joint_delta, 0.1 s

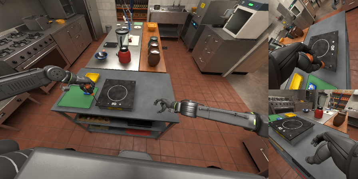R joints 68 63 -106 122 28 -24 88, 418 -115 173, -13 51 -85, 97 25 1, 44, tips 12 11 104, 20 67 105, 5 68 105, -8 34 55, -18 33 50. L joints 108 82 -123 110 102 -43 -25, 457 332 264, -3 3 -100, -70 71 4, 24, tips 13 -20 104, 21 -55 105, 6 -58 105, -9 -36 47, -18 -35 43. Torso joints 915. Base. Head 6 52. Camera 128 8 719, 62 6 -78, 10 -99 0

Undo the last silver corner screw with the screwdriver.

R500500500500500501500501t500500500i500500500m500500500r500500500l500500500 L439415560347768320001485t500481495i499506498m499512496r500501500l500500500 B500500500
